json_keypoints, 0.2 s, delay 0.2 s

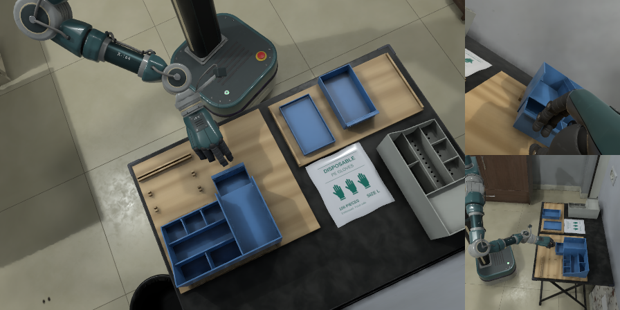R 469 -402 54, 47 -11 -88, 80 -38 47, 15, tips 15 32 124, 24 61 125, 7 62 125, -10 41 65, -21 39 59. Base. Camera 750 -540 1004, -27 15 -95, 74 67 -10
{"arm": {"points": [412.6, -389.1, 159.2, 454.7, -395.4, 45.6, 482.7, -408.6, 62.1], "thumb": [15.1, 31.6, 124.2], "index": [23.7, 61.4, 125.1], "middle": [6.7, 61.9, 125.4], "ring": [-10.2, 40.6, 64.7], "little": [-21.1, 39.0, 58.7]}, "base": [0.0, 0.0, 0.000]}

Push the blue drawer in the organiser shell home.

{"arm": {"points": [407.1, -385.5, 143.7, 452.1, -394.0, 31.4, 479.1, -407.3, 48.6], "thumb": [15.0, 31.9, 124.1], "index": [23.5, 61.2, 125.1], "ring": [-10.3, 40.6, 65.8], "little": [-20.9, 39.0, 59.0]}}
